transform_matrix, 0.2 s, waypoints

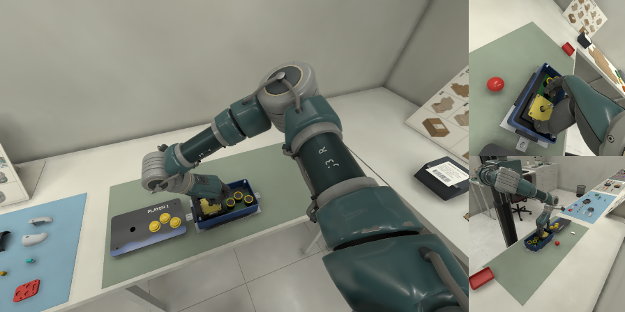R 478 -75 61, 0 -1 -100, 0 -100 1, 62, tips 15 9 124, 24 85 125, 6 86 125, -10 41 66, -22 39 59. Base. Head -20 46. Camera 130 -30 608, 65 -24 -72, -34 -94 0
matrix: 1.000 0.002 -0.003 0.478 0.001 -1.000 -0.012 -0.075 -0.003 0.012 -1.000 0.061; gripper: 0.062; thumb: 0.015 0.009 0.124; index: 0.024 0.085 0.125; middle: 0.006 0.086 0.125; ring: -0.010 0.041 0.066; little: -0.022 0.039 0.059
base: 0.000 0.000 0.000
head: -0.351 0.799

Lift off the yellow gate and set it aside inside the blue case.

matrix: 1.000 0.006 -0.003 0.478 0.006 -1.000 -0.004 -0.075 -0.003 0.003 -1.000 0.041; gripper: 0.052; thumb: 0.015 0.015 0.124; index: 0.024 0.078 0.125; middle: 0.006 0.079 0.125; little: -0.021 0.039 0.059
head: -0.359 0.797
